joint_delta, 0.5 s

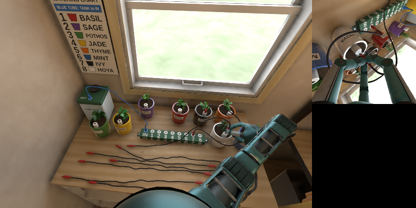R joints 47 46 57 8 -101 -88, 543 -312 170, 57 48 -67, 47 48 74, 1, tips 0 -4 146, 11 6 151, -9 5 151. Torso joints 685. Base. Head 6 48. Camera 108 9 818, 66 7 -75, 11 -99 0

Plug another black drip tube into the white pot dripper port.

R504498462506539492525t500502499i463479465m537479465
